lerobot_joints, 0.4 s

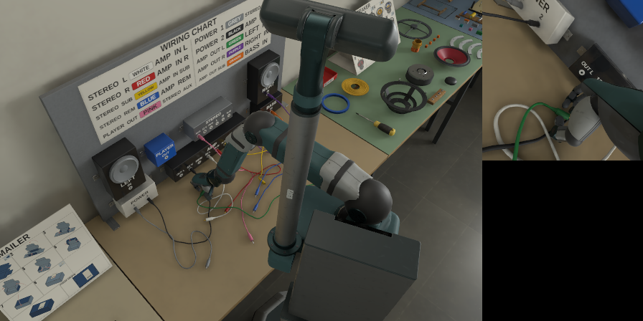R joints -71 77 85 -19 0, 239 574 -3, 0 0 -100, 32 95 0, 11, tips 17 29 107, 18 66 108, 6 44 73. Torso joints 803. Base. Camera -579 94 1326, 60 23 -77, 35 -93 0
{"j1.pos": -71.3, "j2.pos": 76.6, "j3.pos": 84.8, "j4.pos": -18.6, "j5.pos": -0.1, "grip.pos": 12, "thumb_x.pos": 17.4, "thumb_y.pos": 28.6, "thumb_z.pos": 106.6, "index_x.pos": 17.6, "index_y.pos": 65.5, "index_z.pos": 107.6, "middle_x.pos": 6.0, "middle_y.pos": 43.8, "middle_z.pos": 73.3, "t1.pos": 803.1, "forward.pos": 0.0, "left.pos": 0.0, "turn_left.pos": 0.0}

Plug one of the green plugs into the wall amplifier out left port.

{"j1.pos": -71.2, "j2.pos": 75.8, "j3.pos": 85.6, "j4.pos": -18.6, "j5.pos": -0.2, "grip.pos": 12, "thumb_x.pos": 17.4, "thumb_y.pos": 28.5, "thumb_z.pos": 106.0, "index_x.pos": 17.6, "index_y.pos": 64.5, "index_z.pos": 107.6, "middle_x.pos": 5.7, "middle_y.pos": 43.9, "middle_z.pos": 74.1, "t1.pos": 803.2, "forward.pos": 0.0, "left.pos": 0.0, "turn_left.pos": 0.0}
